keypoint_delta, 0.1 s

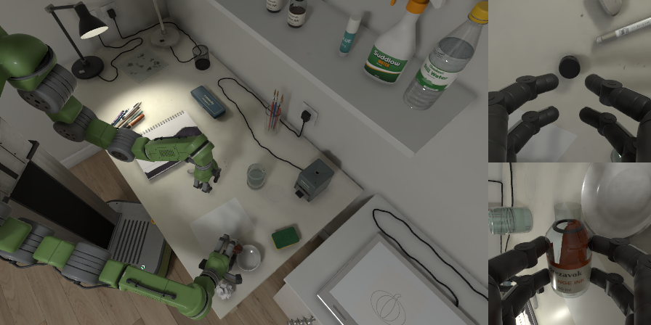R -53 1012 241, 35 59 73, -12 80 -59, 34, tips 18 -25 145, 18 25 146, -18 25 146, -18 -25 146. L -146 1020 492, 0 100 0, 48 0 88, 24, tips 18 21 144, 18 -18 143, -18 -18 143, -18 18 143. Camera 1081, -1 87 50, 100 1 0

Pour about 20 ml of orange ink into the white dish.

R502499503502511490498488510t500534484i500453473m500453473r500547473 L500500500510500518490500482t500509502i500488503m500488503r500512503
